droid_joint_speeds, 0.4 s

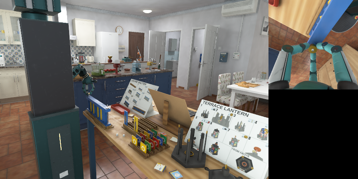R joints 52 20 88 -26 -78 -140, 327 -389 178, -1 1 -100, 6 100 1, 24, tips 0 -22 151, 17 10 151, -17 10 152. Torso joints 837. Base. Camera -1031 190 589, 74 -62 -25, -64 -77 2

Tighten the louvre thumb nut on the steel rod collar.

[0.12, -0.06, 0.10, 0.56, 0.21, -0.88, 0.84, 0.000, 0.000, 0.000, 0.000, 0.000, 0.000, 0.000, 0.000, 0.000, 0.000, 0.000, 0.000, 0.000]
